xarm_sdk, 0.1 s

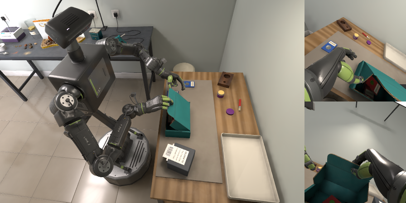R 462 25 1008, 75 43 -50, 52 9 85, 0, tips 16 38 124, 24 53 125, 6 52 124, -10 40 61, -21 39 55. L 471 190 940, 47 -66 -58, -66 -71 27, 70, tips 15 -4 124, 23 -89 125, 6 -89 125, -10 -41 66, -22 -40 59. Base. Camera 607 -579 1764, -24 60 -76, 96 27 -9
right.set_servo_cartesian([462.0, 24.5, 1007.6, 120.8, -9.3, 114.4])
right.set_gripper_position(0)
right.move_thumb(15.5, 38.4, 123.7)
right.move_index(24.0, 52.7, 125.5)
right.move_middle(6.0, 51.9, 124.2)
right.move_ring(-9.7, 40.4, 61.3)
right.move_little(-20.6, 39.4, 55.4)
left.set_servo_cartesian([471.1, 190.5, 940.3, 155.4, -50.1, -23.5])
left.set_gripper_position(617)
left.move_thumb(15.3, -4.3, 124.5)
left.move_index(23.4, -88.8, 125.4)
left.move_middle(5.9, -89.2, 125.5)
left.move_ring(-10.0, -40.8, 65.7)
left.move_little(-21.8, -39.7, 58.7)
base.move(0.0, 0.0, 0.0)

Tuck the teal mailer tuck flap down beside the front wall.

right.set_servo_cartesian([462.7, 24.7, 1006.8, 119.4, -9.0, 114.6])
right.set_gripper_position(5)
right.move_thumb(15.5, 46.4, 120.7)
right.move_index(22.5, 46.0, 123.1)
right.move_middle(5.9, 48.0, 122.7)
right.move_ring(-9.7, 40.4, 58.3)
right.move_little(-20.6, 39.4, 53.4)
left.set_servo_cartesian([508.5, 194.0, 942.5, 147.5, -43.1, -27.8])
left.move_thumb(15.4, -4.4, 124.5)
left.move_index(23.4, -88.3, 125.5)
left.move_ring(-10.0, -40.1, 65.5)
left.move_little(-20.8, -38.7, 59.7)
base.move(-0.1, -0.1, 0.0)
